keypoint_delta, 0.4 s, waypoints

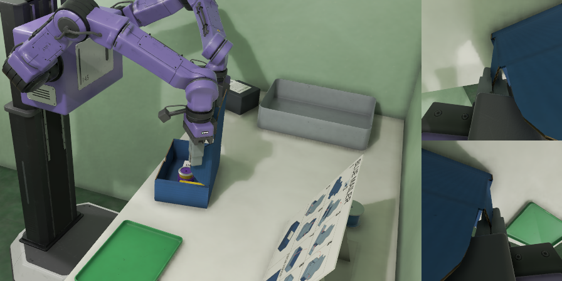R 9 744 1162, -2 100 0, 35 1 -94, 6. L 51 743 1418, -2 100 0, -67 -1 -75, 6. Base. Camera 1670, 3 51 86, 100 -7 0

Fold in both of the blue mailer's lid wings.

R503500527511500496490500505 L496500488511500500487500500 B500500500
